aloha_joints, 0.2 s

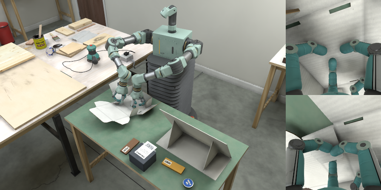R joints 102 21 -122 89 -118 72 119, 601 -139 15, 29 -10 -95, -35 91 -20, 0, tips 0 -11 125, 1 1 121, -8 3 136. L joints 96 5 -116 76 -100 75 45, 554 -16 -2, 7 -5 -100, 100 -3 7, 28, tips 0 23 130, 18 -12 126, -18 -12 128. Torso joints 282. Base. Camera 1721 837 1236, -65 -44 -62, -53 85 -4
[1.684, 0.087, -2.024, 1.320, -1.751, 1.301, 0.788, 0.20, 0.000, 0.023, 0.130, 0.018, -0.012, 0.126, -0.018, -0.012, 0.128, 1.774, 0.363, -2.133, 1.553, -2.053, 1.261, 2.080, 0.00, 0.000, -0.011, 0.125, 0.001, 0.001, 0.121, -0.008, 0.003, 0.136, 0.282, 0.000, 0.000, 0.000]

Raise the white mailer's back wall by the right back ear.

[1.658, 0.082, -2.032, 1.302, -1.760, 1.281, 0.788, 0.25, 0.000, 0.026, 0.132, 0.022, -0.012, 0.132, -0.022, -0.012, 0.133, 1.768, 0.361, -2.127, 1.539, -2.020, 1.277, 2.070, 0.03, 0.000, 0.001, 0.122, -0.007, -0.004, 0.118, 0.021, -0.012, 0.104, 0.281, 0.000, 0.000, 0.000]
